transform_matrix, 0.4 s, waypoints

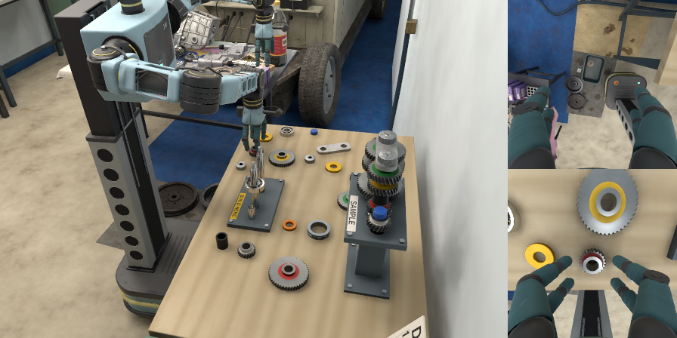R 398 -40 47, 0 0 -100, -5 -100 0, 54, tips 19 -35 131, 19 35 131, -19 35 131, -19 -36 131. L 365 375 165, 0 0 -100, 0 -100 0, 112, tips 19 66 131, 19 -66 131, -19 -66 131, -19 66 131. Base. Camera 652 -1207 828, -18 78 -60, 98 19 -5
right matrix: 0.999 -0.055 0.001 0.398 -0.055 -0.999 -0.003 -0.040 0.001 0.003 -1.000 0.047; gripper: 0.054; thumb: 0.019 -0.035 0.131; index: 0.019 0.035 0.131; middle: -0.019 0.035 0.131; ring: -0.019 -0.036 0.131
left matrix: 1.000 0.001 0.000 0.365 0.001 -1.000 0.002 0.375 0.000 -0.002 -1.000 0.165; gripper: 0.112; thumb: 0.019 0.066 0.131; index: 0.019 -0.066 0.131; middle: -0.019 -0.066 0.131; ring: -0.019 0.066 0.131
base: 0.000 0.000 0.000

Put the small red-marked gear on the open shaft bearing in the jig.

right matrix: 0.999 -0.055 0.001 0.399 -0.055 -0.999 -0.004 -0.041 0.001 0.003 -1.000 0.028; gripper: 0.045; thumb: 0.019 -0.030 0.131; index: 0.019 0.030 0.131; middle: -0.019 0.030 0.131; ring: -0.019 -0.031 0.131
left matrix: 1.000 0.001 0.000 0.365 0.001 -1.000 0.001 0.375 0.000 -0.001 -1.000 0.165
